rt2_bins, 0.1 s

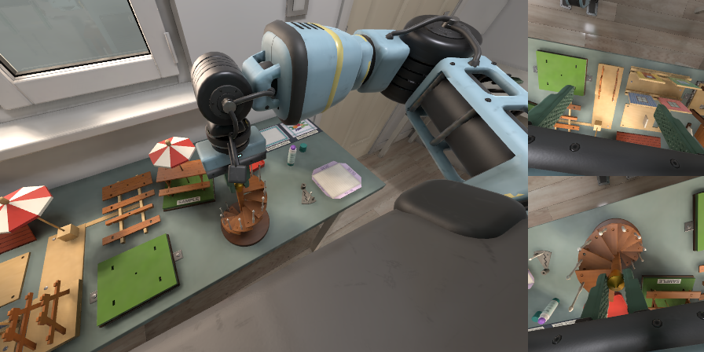R 422 -86 196, 0 0 -100, -2 100 0, 21. L 323 389 290, 0 0 -100, 0 100 0, 110. Base. Head -26 51. Camera 182 -33 523, 56 -27 -78, -43 -90 0

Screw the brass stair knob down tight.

0 128 128 128 128 128 86 227 128 128 128 128 128 128 0 128 128 128 128 128
